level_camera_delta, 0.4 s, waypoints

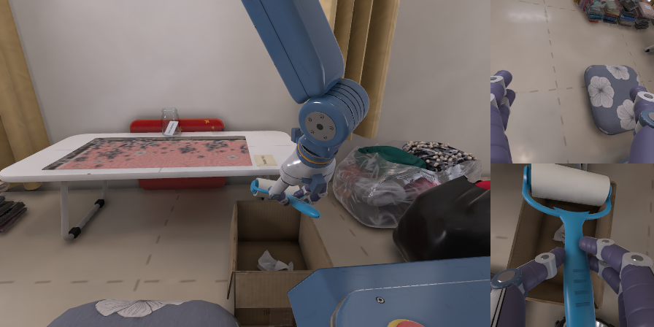R 98 259 471, -8 84 53, 97 -5 22, 14, tips 0 -14 143, 12 16 146, -12 19 147. L -115 85 -190, -69 64 34, 21 -27 94, 126, tips 0 75 145, 12 -74 147, -12 -74 147. Camera 504, 0 36 93, 100 0 0

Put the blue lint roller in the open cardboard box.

R483629530477505493487t500527486i500473486m500469485 L500500500500500500500
